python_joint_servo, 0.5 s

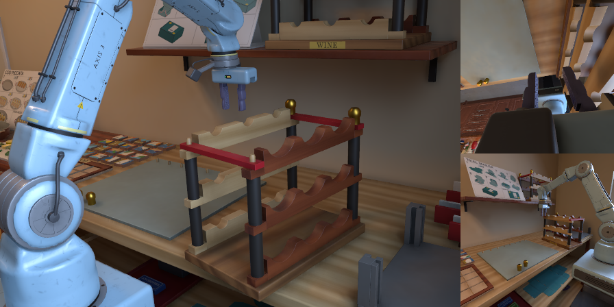R joints 9 25 15 91 -29 76 -14, 572 16 278, 1 0 -100, 1 -100 0, 37. Torso joints 585. Camera -258 -655 492, 74 60 -30, 61 -79 -6
arm.servo_j([0.156, 0.430, 0.268, 1.588, -0.503, 1.332, -0.240])
arm.gripper.move(0.037)
torso.move(0.585)

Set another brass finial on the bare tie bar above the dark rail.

arm.servo_j([-0.034, 0.416, 0.293, 1.806, -0.448, 1.092, 0.090])
